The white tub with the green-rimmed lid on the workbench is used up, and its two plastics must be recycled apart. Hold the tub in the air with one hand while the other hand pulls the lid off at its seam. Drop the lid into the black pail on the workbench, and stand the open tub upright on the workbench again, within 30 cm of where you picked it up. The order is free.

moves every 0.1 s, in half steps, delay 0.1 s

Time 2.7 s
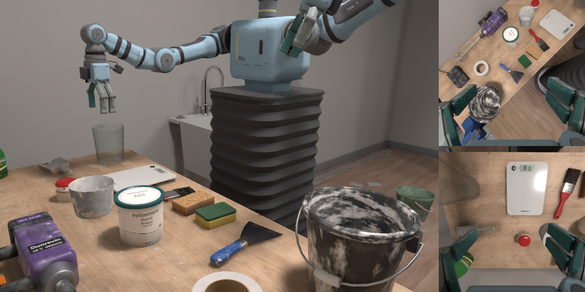C516 R404550517500600500565500424120e448512554 L538502438459591492507512599120e613457471

hold
R502498497498502499500 L495508497501500503500
R506494490498508496500 L487522490500500507500
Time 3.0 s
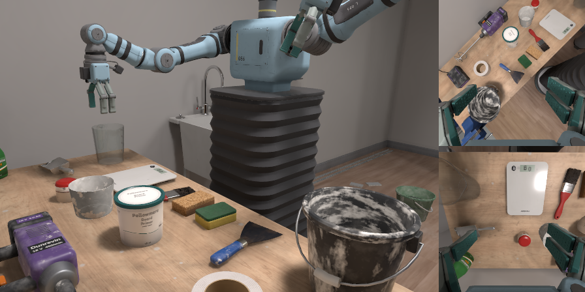C516 R404550517500600500565500424120e448512554 L538503438459591492507512599120e613457471

R514488480498516492500 L473544482503500515500
R522484469496524486500 L459568474505502524500
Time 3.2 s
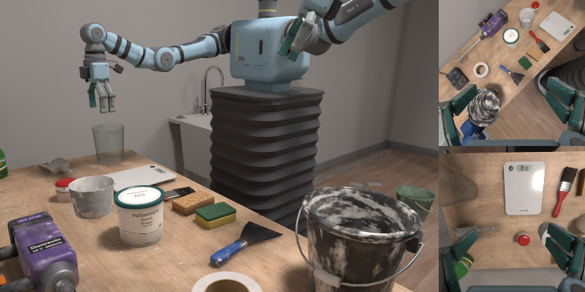C516 R405549516502600499562498421120e448511554 L536505436456590492507512599120e614460470

R528480463493528484500 L448586475506502529500
R532478461492530482500 L440594480507500532500
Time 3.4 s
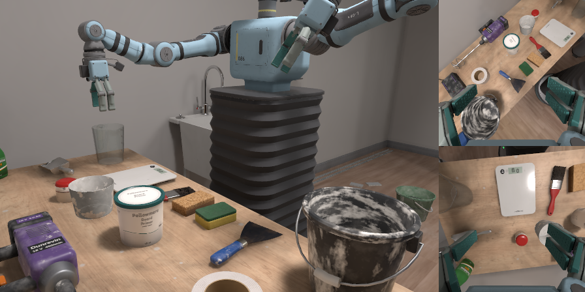C516 R409547512508600496552493415120e448505552 L530516433446584496507509599120e614476463

R533478463492530482500 L434590490507498532500e493600480
R533476466493532480500 L433588501508498534500e493586489
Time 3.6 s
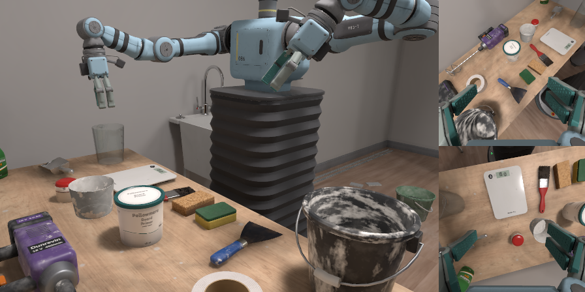C516 R412545507514599493541488410120e448501551 L523526432436577499506506600120e613488460

R533476471493530480500 L438582508508498534500e489626498
R534474469493530480500 L437576513507498536500
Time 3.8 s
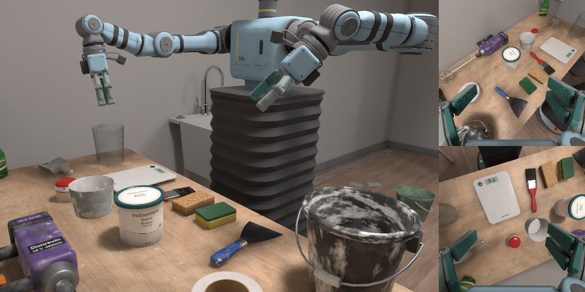C516 R415543505518598490533485407120e448499551 L519533432430571500505504600120e613492460

R535476467493530480500 L434568503504500533500
R536474465492530477500 L430552490501502526500
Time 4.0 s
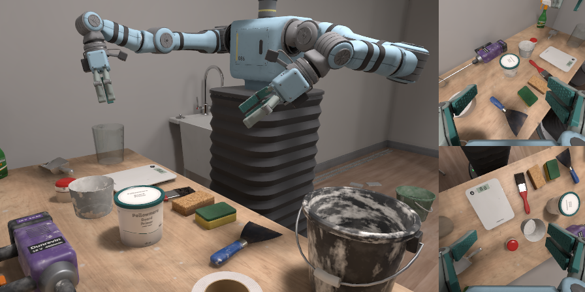C516 R418541502523596486521481404120e448495550 L512541433421562502504502600120e611509460

R533476466493530475500 L420526479497506517500
R531474467493528475500 L410498472495506504500
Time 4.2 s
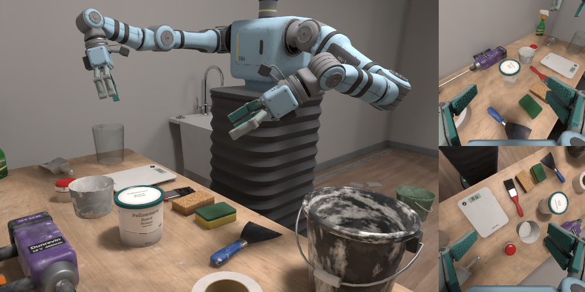C516 R423537497530593480506477403120e448492550 L503546431416554505507503600120e597531463

R531472467492528477500e500500496 L404472475496506491500
R531472467492528477500 L402452485497504482500
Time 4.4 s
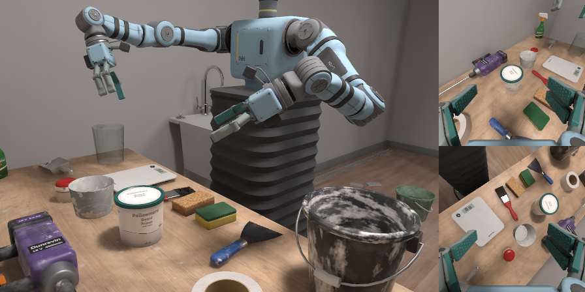C516 R425535494534591476497475403120e449490550 L496545428416554506510503599120e589535463

R534472469493528475500 L406438499500502477500
R534470469493526475500 L416428509501500475500
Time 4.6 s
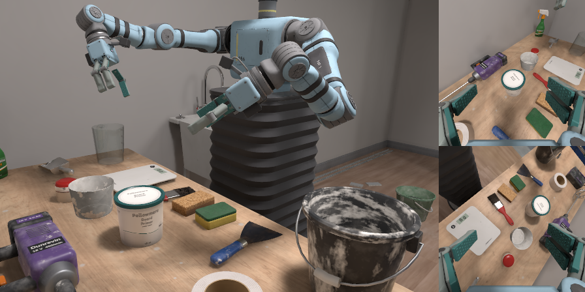C516 R429532490538587470485474405120e449492549 L485539427420560508512503599120e572536461

R529474473496520479500 L438434515501498478500
R523480481496514484500 L458448517500498484500
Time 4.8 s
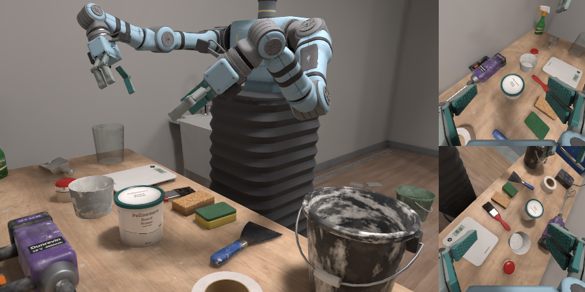C516 R432529487542584465474474407120e449494549 L477533428426566509513501599120e556532459

R513488489497508489500 L478468510499498490500
L493486505
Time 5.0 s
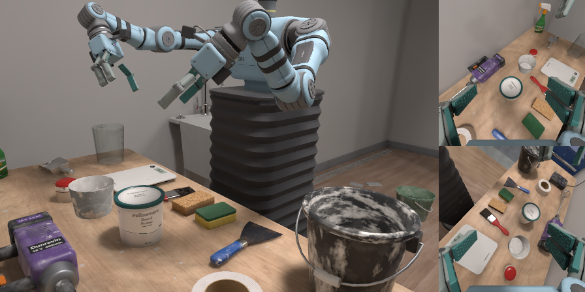C516 R434528485544581462469474409120e450494548 L473528430429570509513500599120e546527459

R503498499
hold
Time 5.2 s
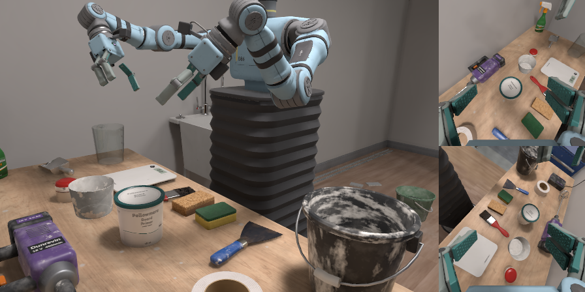C516 R434527485545581462468475409120e450494549 L473527430430571509512500599120e543525460

hold
hold
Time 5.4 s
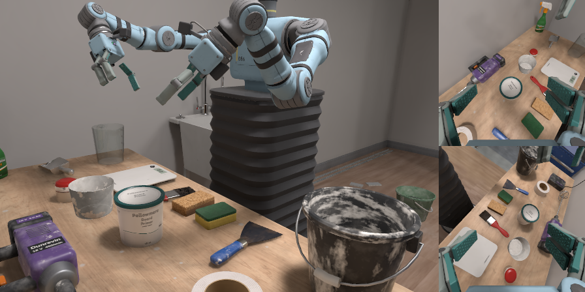C516 R434527485545580461468474409120e450494549 L473527430430571508512500599120e544525460

R500504500 L500502500
R500512500e500516500 L500510500e503510499
R500522500e500528500 L502522501e501522498
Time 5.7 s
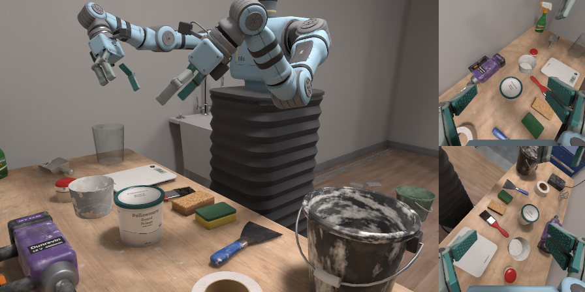C516 R434528485545580461468474409120e450495549 L473528430430571508512500599120e544526460

R500534500e500540500 L502534501e501536498
R500544500e500546500 L500544500e500544500
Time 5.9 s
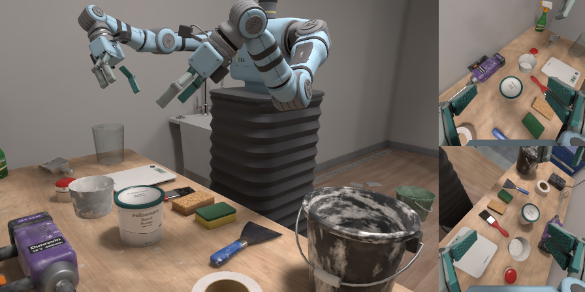C516 R434531485545580461468474409120e450499549 L473531430430571508512500599120e544530460

R500552500e500554500 L500552500e502548501
R500550500e500552500 L500552500e502548501
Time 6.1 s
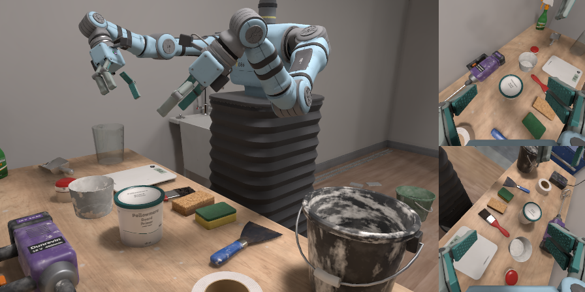C516 R434536485545580461468474409120e450505549 L473536430430571508512500599120e544535460

R500548500e500550500 L500548500e502546501
R500540500e500542500 L500540500e500542500
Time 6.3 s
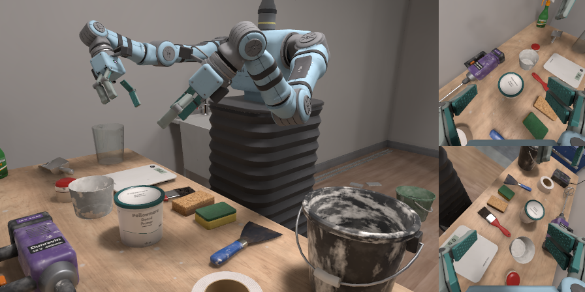C516 R434542485545580461468474409120e450510549 L473542430430571509512500599120e544540460

R499538502e500542500 L500538500e500540500
R499538502e500542500 L502538501e500540500
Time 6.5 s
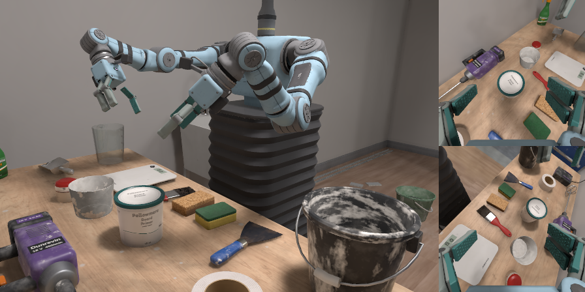C516 R434546485545580461468474409120e450514549 L473546430430571508512500599120e544544460

R500540500e500542500 L499540502e500542500
R500544500e500544500 L499544502e500544500
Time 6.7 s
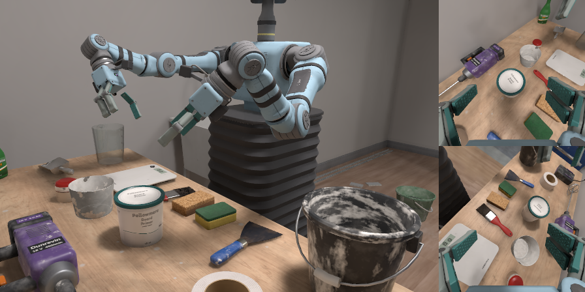C516 R434549485545580461468474409120e450516549 L473549430430571508512500599120e544547460

R500544500e500546500 L500544500e500544500
R500542500e500546500 L500544500e501544498
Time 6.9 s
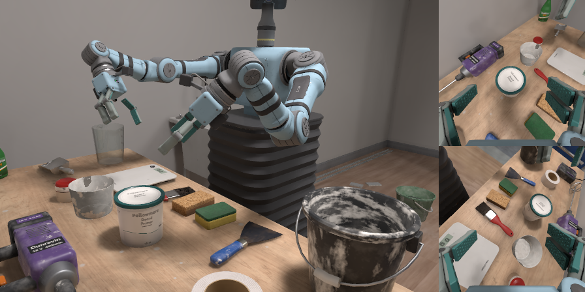C516 R434554485545580461468474409120e450521549 L473554430430571508512500599120e544551460

R500542500e500546500 L502542501e500544500
R500544500e500544500 L502542501e500544500
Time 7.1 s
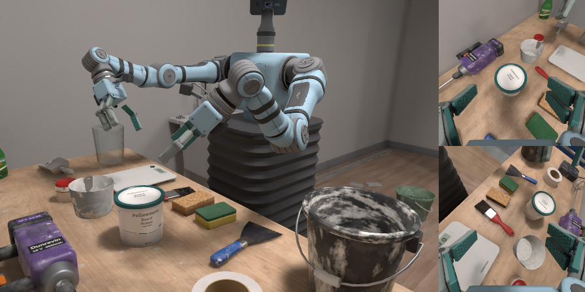C516 R434560485545580461468474409120e450528549 L473560430430571508512500599120e544558460

R500542500e500544500 L500542500e500542500
R500542500e500546500 L500544500e500542500
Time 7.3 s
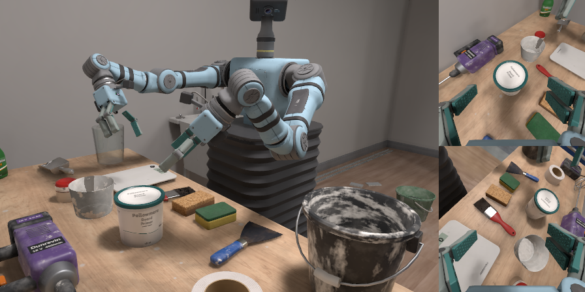C516 R434564485545580461468474409120e450532549 L473564430430571508512500599120e544563460

R500542500e500546500 L500544500e500542500
R500542500e500542500 L500540500e500542500
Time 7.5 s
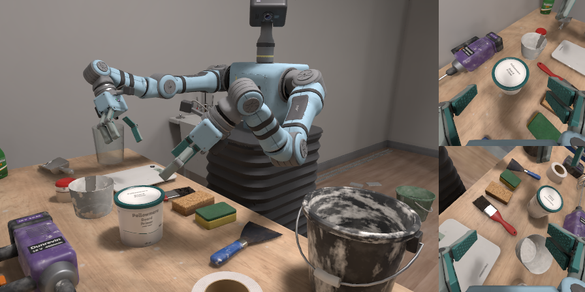C516 R434569485545580461468474409120e450537549 L473569430430571508512500599120e544567460

R500532500e500536500 L500532500e497536498
R500522500e500526500 L501522503e497528498
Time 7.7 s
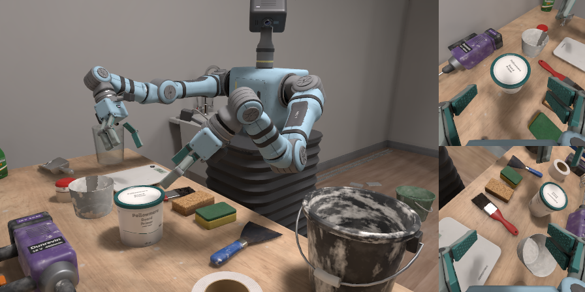C516 R434573485545580461468474409120e450541549 L473573430430571508512500599120e544571460

L501510503
hold
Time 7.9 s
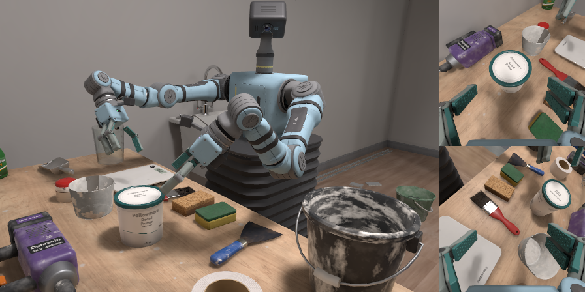C516 R434575485545580461468474409120e450541549 L473575430430571508512500599120e544573460

R501500503 L500500500
hold
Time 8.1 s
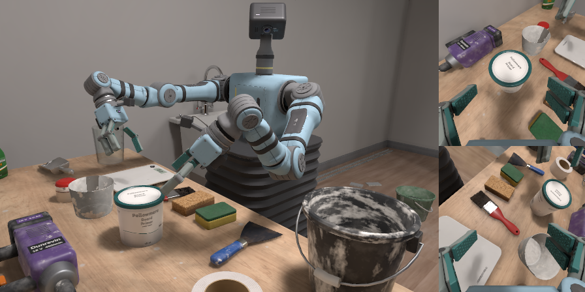C516 R434575485545580461468474409120e450541549 L473575430430571508512500599120e544573460

hold
L491510499
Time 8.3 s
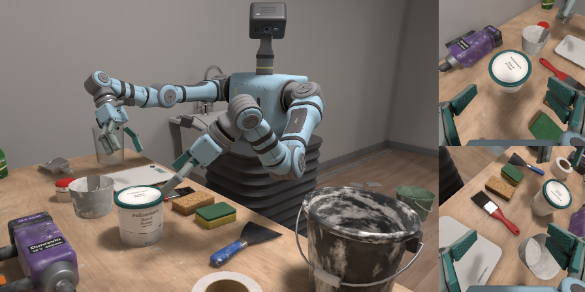C516 R434575485545580461468474409120e450542549 L473575430430571508512500599120e544573460

R500502500 L478520501
R500502500 L461534503
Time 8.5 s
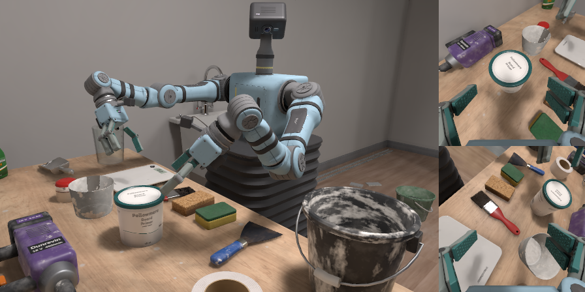C516 R434575485545580461468474409120e450542549 L472575430430571508512500599120e543573460

L448544502500498500500
L441546503
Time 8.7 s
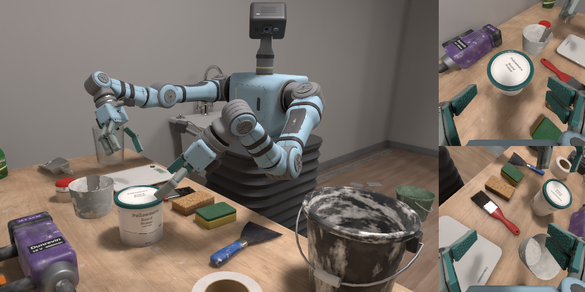C516 R434575485545580461468474409120e450542549 L467580430430571509512500599120e539574463

L442538504
L449526505499498502500
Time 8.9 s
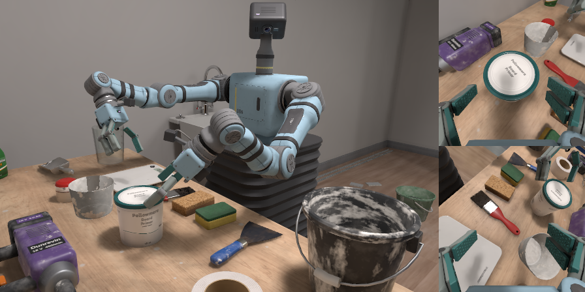C516 R434575485545580461468474409120e450542549 L461585431430571509512499599120e535573465

L459514504
L470506504
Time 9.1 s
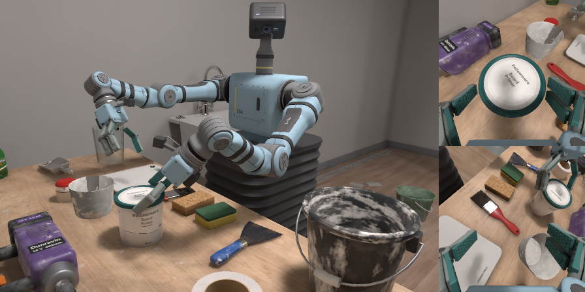C516 R434575485545580461468474409120e450542549 L456587431430571509512499599120e532572466

L480502502
L490500501
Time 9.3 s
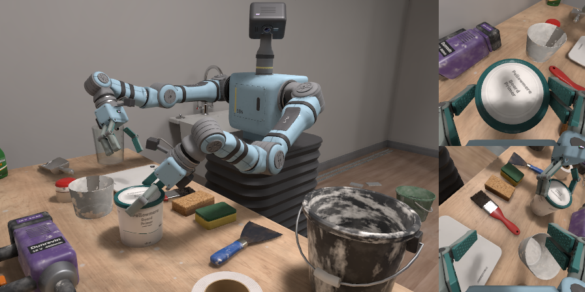C516 R434575485545580461468474409120e450542549 L453587431430571509512499599120e531572467

hold
hold
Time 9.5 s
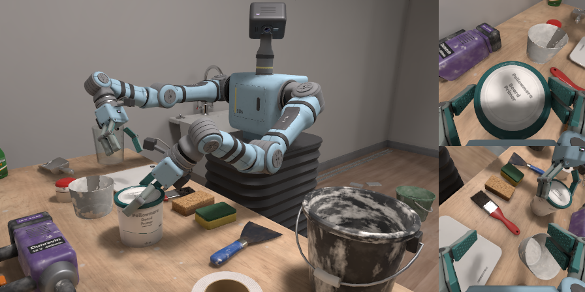C516 R434575485545580461468474409120e450542549 L452588431430571508511499599120e530571467

hold
hold
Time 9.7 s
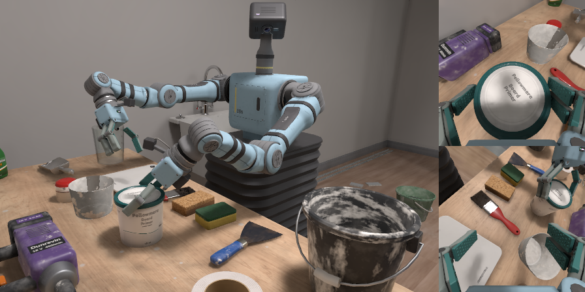C516 R434575485545580461468474409120e450542549 L452588431430571508511500599120e530571467

L500500500500500500475
hold
hold
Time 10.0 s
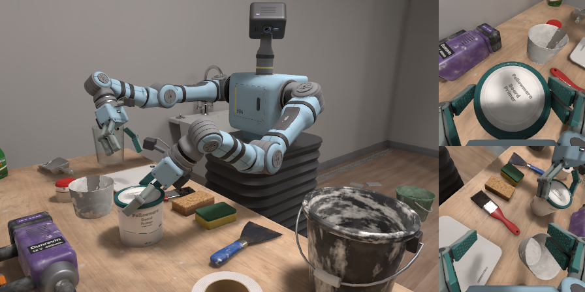C516 R434575485545580461468474409120e450542549 L452588431430571508511500599120e530571467

hold
hold
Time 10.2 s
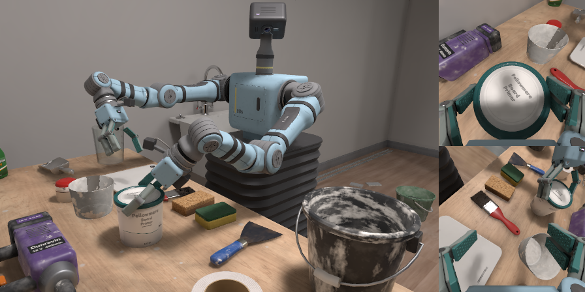C516 R434575485545580461468474409120e450542549 L452587431430571508511500599115e530571467

hold
hold
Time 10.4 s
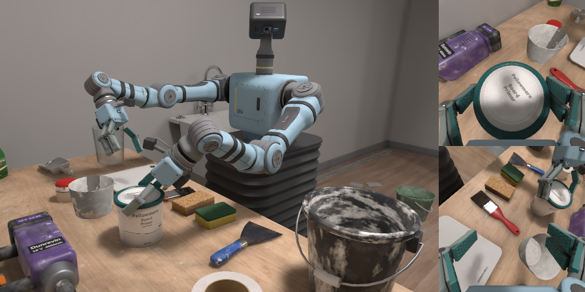C516 R434575485545580461468474409120e450542549 L452587431430571508511499599114e530571467

hold
R505496496499504497500 L500488504
R510490490499506495500 L502474508
R519482483499510490500 L504452516499502502500
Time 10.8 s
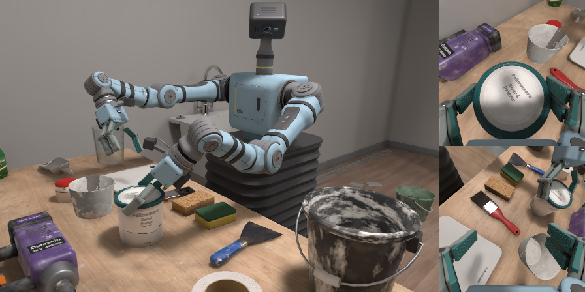C516 R435574484546580460466475410120e450543548 L452586432430571508511500599114e530571467

R525474480498514487500 L506436526500506504500
R530472476497518485500 L509426540499514509500
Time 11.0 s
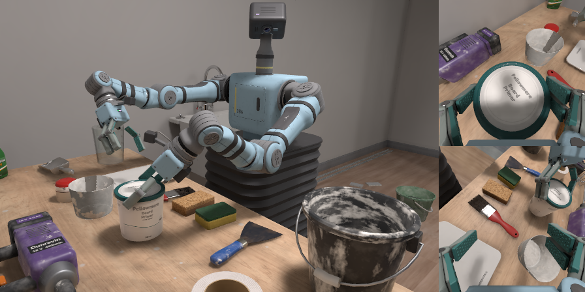C516 R437572482547578458461476411120e451543548 L453580434429570508511501599114e529570467

R532472472498518483500 L511422553499522513500
R531472474499518481500 L516422565500528516500
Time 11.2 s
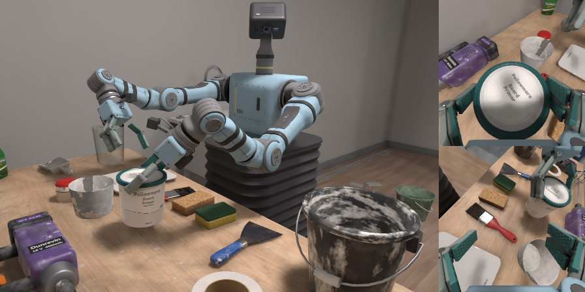C516 R440569480548575455454477414120e452545547 L454572438427567511516502599114e530570467

R528474475498518483500 L521430572501534519500
R526476475498518483500 L525438581500536521500
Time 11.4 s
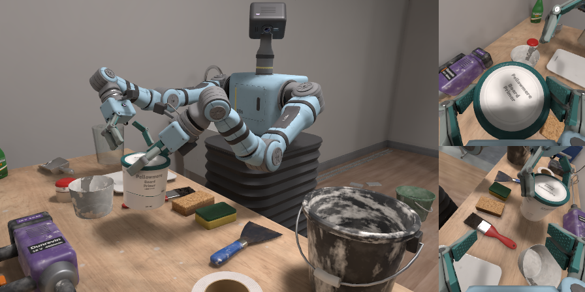C516 R442567478549573453449480416120e452545546 L455567443425564515523503597114e530569466

R522480478497516485500 L526448584501534519500
R515484486498512487500 L519464567501528514500
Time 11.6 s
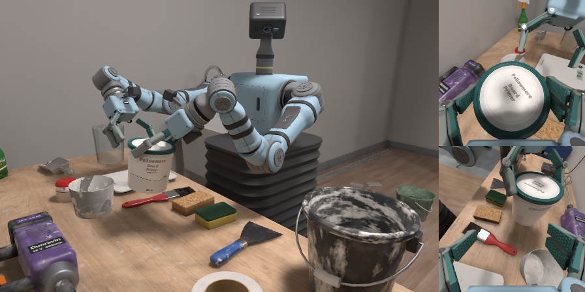C516 R445564474550569448441484421120e454548545 L458559453422558525536507593114e531571466

R509490492498508492500 L513480546501520510500
R505496496499504495500 L506492526
